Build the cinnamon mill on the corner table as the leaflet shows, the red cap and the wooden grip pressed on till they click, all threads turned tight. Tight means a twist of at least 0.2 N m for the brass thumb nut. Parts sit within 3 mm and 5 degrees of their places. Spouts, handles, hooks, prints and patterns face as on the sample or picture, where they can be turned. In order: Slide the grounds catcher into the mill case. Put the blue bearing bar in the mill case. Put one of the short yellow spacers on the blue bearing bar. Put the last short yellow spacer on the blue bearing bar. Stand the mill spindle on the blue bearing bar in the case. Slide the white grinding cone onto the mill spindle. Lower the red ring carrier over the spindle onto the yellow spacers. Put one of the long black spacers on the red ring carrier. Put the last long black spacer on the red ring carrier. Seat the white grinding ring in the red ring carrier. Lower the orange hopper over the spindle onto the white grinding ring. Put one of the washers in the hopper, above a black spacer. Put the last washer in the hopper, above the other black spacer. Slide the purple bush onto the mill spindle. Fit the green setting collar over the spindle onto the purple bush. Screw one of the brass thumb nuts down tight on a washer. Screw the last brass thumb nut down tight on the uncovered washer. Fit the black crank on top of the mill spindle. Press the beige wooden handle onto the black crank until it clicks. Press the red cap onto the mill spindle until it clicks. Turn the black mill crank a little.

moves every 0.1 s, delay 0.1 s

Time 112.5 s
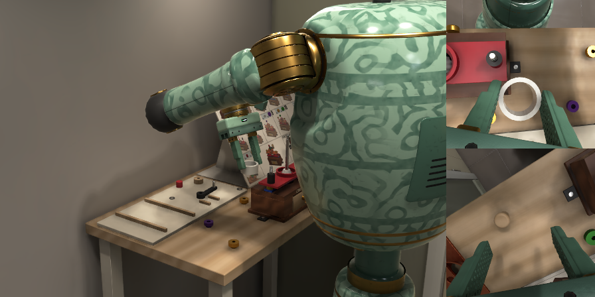C519 R577642686504600494419500441068e644585674 L518638629526591467421500438045e467591582

R534515537502491501500 L532464525e519480533
R533516536502491501500 L534465523e521477531
R533516536502491501500 L537469518e523479528
R533517536502491502500 L538479512e523487523
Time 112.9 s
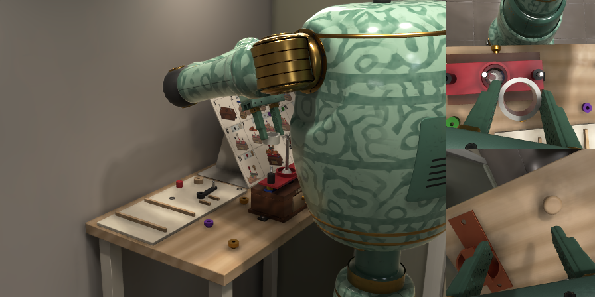C519 R592650702503600497428500430068e653587671 L533622640526591467421499438045e476580597

R531518534502491502500 L525505505
R527518531502492501500 L509531500
R519516522501494501500 L500543499
R510512512501496501500 L499542499e508531491
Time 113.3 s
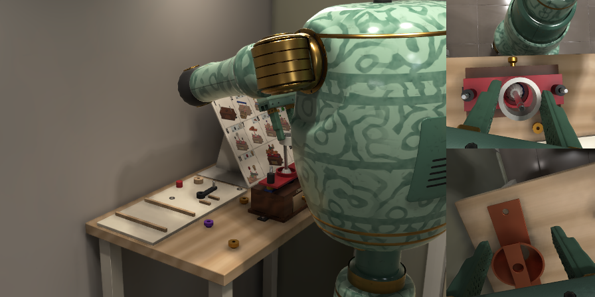C519 R606658717501600499437500422068e657589668 L542628642526591466421499438045e484581603

R504507505 L500533499e508525492
L500522499
L500511499
hold
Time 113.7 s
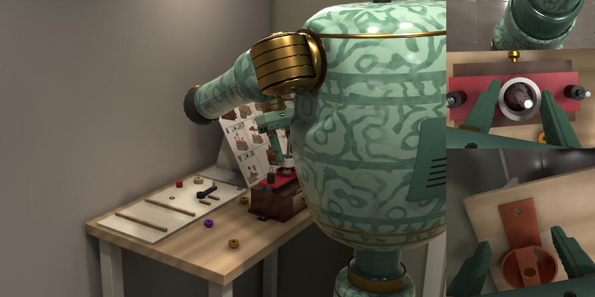C519 R608660719500600500439500420068e656590668 L542641642526591467421500438045e487592600

hold
hold
hold
hold
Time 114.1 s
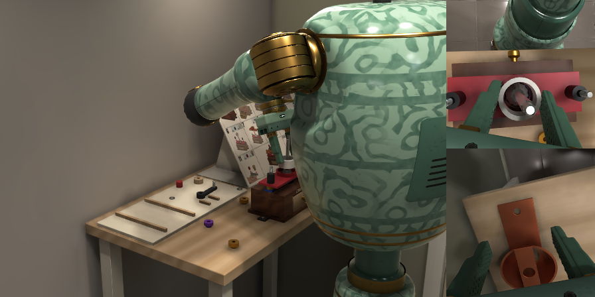C519 R608660719500600500439500420068e656590668 L542641642526591467421500438045e487592599

R499499499
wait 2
R500499500
hold
L500500500
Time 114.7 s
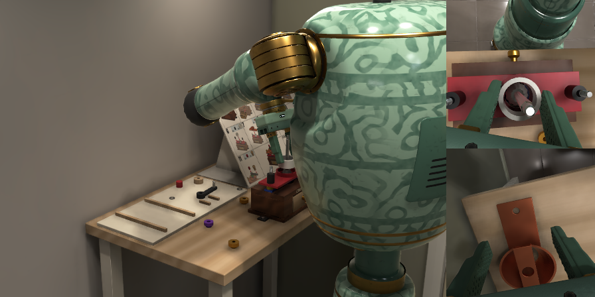C519 R607660719500600500439500420068e656590668 L542641642526591467421500438045e487592599

L500502500
L500504500
L499503499
L500502499
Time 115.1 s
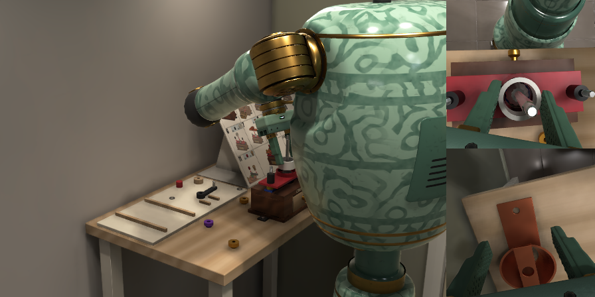C519 R607660719500600500439500420068e656590668 L542643642526591467421500438045e487593599

L500503500
L500505500
L500505499
L500504499
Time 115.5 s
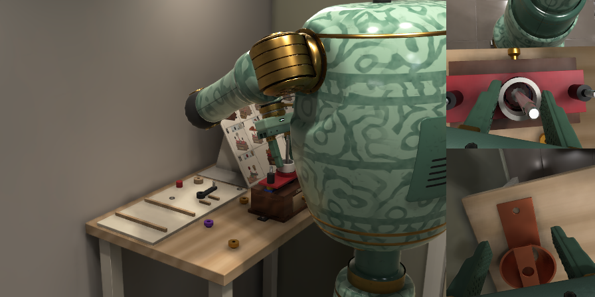C519 R607660719500600500439500420068e656590668 L542644642526591467421500438045e488594599

L500503500
L500501500
hold
hold
R500507499 L500502499
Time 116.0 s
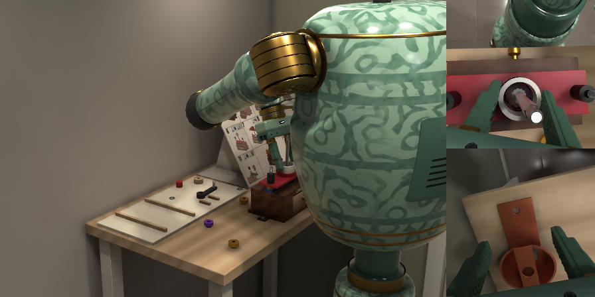C519 R607660719500600500439500420068e656590668 L542646642526591467421500438045e488595599

R501516500 L500505499
R501524500500501500500 L500504500
R501527500500502500500
R500522500
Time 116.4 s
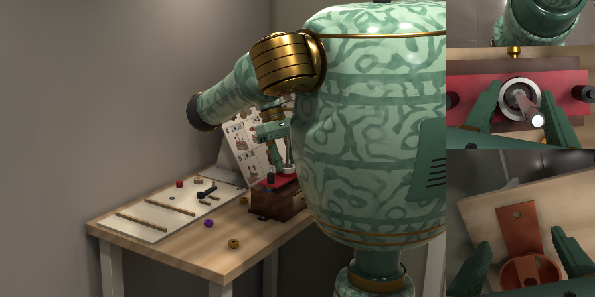C519 R608667719500600500439500421068e654593667 L542647642526591467421500438045e489595599

R500514500
R500507499
hold
hold
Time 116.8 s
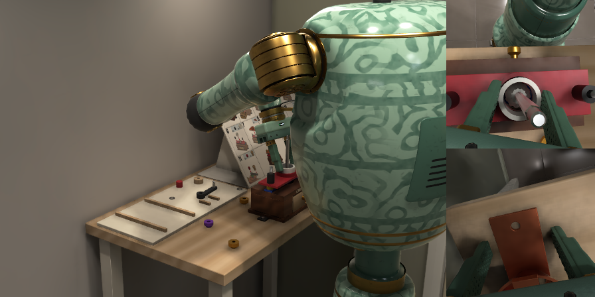C519 R608674719500600500438500422068e652596667 L542647642526591467421500438045e489595599

R500500500500500500460 L500501499500500500510
R500500500500500500460
R500500499500500500460
R500500499500500500490
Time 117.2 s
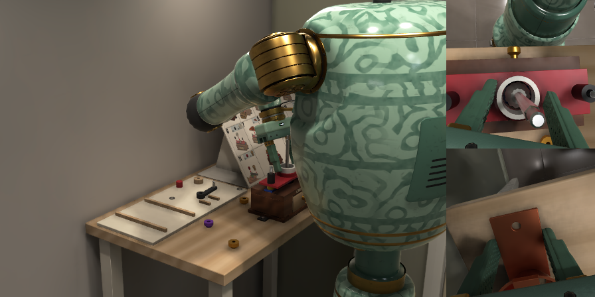C519 R608674719500600500438500422049e652596667 L542647642526591467421500438055e489595599

R500500500500500500490
R500500500500500500490 L500500500
R500499500 L500499500
R499493499500499500500 L500493500
R497486496500496500500 L500484500
R491478489501491500500 L499472501501501500500
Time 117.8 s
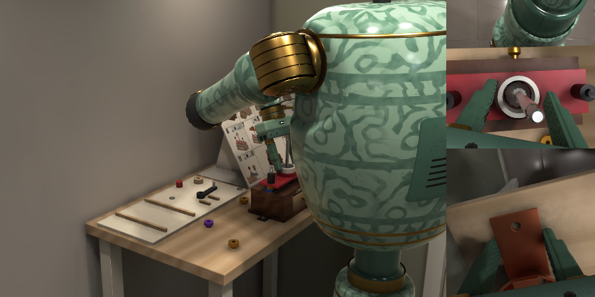C519 R607672719500600500439500421049e652596667 L542645642526591467421500438055e488595599

R485472482501486500500 L496466504501503501500e494480508
R480471478500483500500 L481478510503508502500e496484506
R478472476500482500500 L465497515505513503500e497492502
R477473475500482500500 L457508513505516503500e496500497
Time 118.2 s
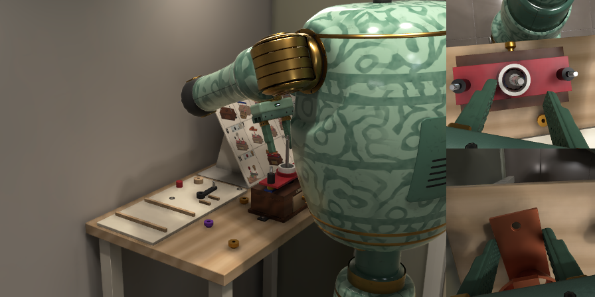C519 R600661711500600501458501409049e656592667 L536635646521592468416500445055e486587601

R477474473499483500500 L456512508506517503500e494506493
R477473473499483500500 L456514506507516503500e491509489
R477473474500482500500 L455515505507516503500e491511488
R477474474500482500500 L455515504506516503500e493513487
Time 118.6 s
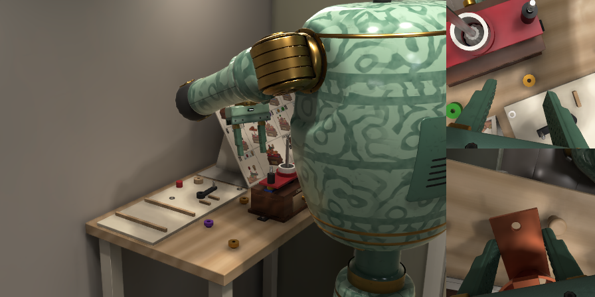C519 R590649699501600500484500401049e655589669 L516640650510596473405501468055e483589598

R476474474500482501500 L455515505507516502500e493513486
R476474473500482501500 L456516504507516502500e493513485
R476474473500482500500 L457516504507516502500
R477474474500482500500 L456516504507516501500
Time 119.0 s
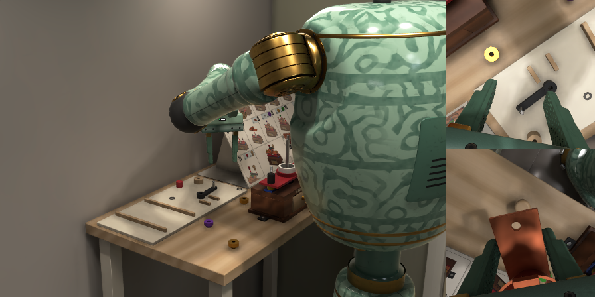C519 R579638688500600501512501401049e651587672 L496647652502598481400500492055e479594593

R477475474500482500500 L456516503508517500500
R476474473499482500500 L457517502508517500500
R476474473499483500500 L458517501507516500500
R477475474500483500500 L460518498507515500500
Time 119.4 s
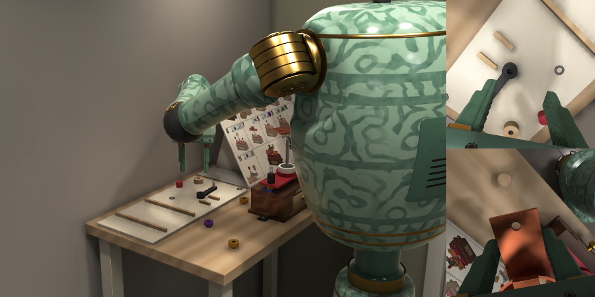C519 R569627676500600500539500408049e641582676 L477654654499600491402501517055e476598587

R477477473500482500500e472492505 L465519495507514499500
R475479471500482501500 L476515492505511499500
R474482471500483501500 L488510492503507500500
R475492471499483500500 L496505495502503500500
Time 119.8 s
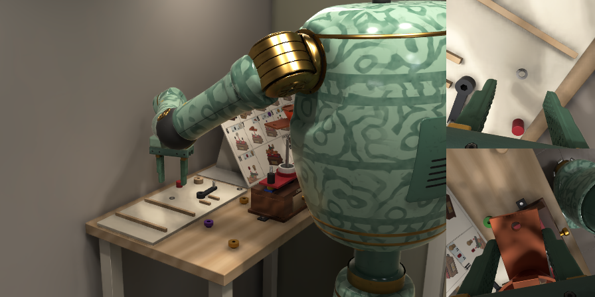C519 R558618664500600501563500422049e628578678 L464661652500600499407501535055e473600581

R477505474499483500500
R485521483500487501500e484525490
R494532493500491501500e497535487
R500529498
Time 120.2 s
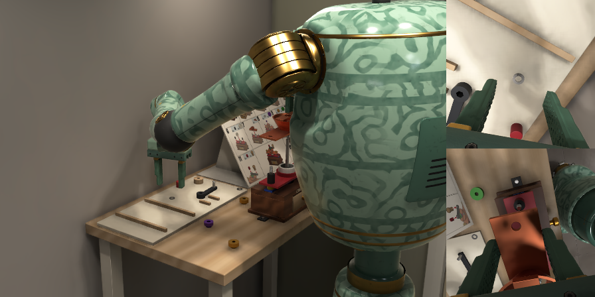C519 R549623655500600500578500438049e616581676 L463662651500600500407500537055e472601579

R501520499
R500510500
hold
hold
